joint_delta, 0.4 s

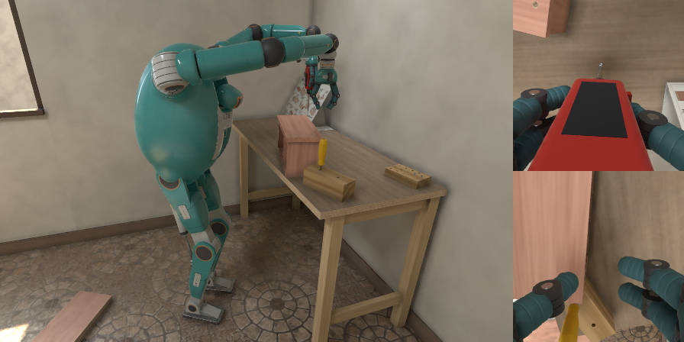R joints 112 7 -78 41 102 -92 35, 516 118 1044, 2 1 -100, 93 37 2, 30, tips 0 -24 146, 12 23 147, -12 23 147. L joints 107 93 -96 87 -70 89 128, 445 466 1077, 1 -3 -100, -41 91 -3, 35, tips 0 25 144, 12 -27 146, -12 -26 146. Torso joints 484. Base. Camera 482 -1200 1325, -17 90 -41, 98 19 1

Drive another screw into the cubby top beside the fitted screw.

R499500500501500500501501t500499500i500501499m500501499 L558492549605520564576485t500456473i500539483m500539483 B500500500
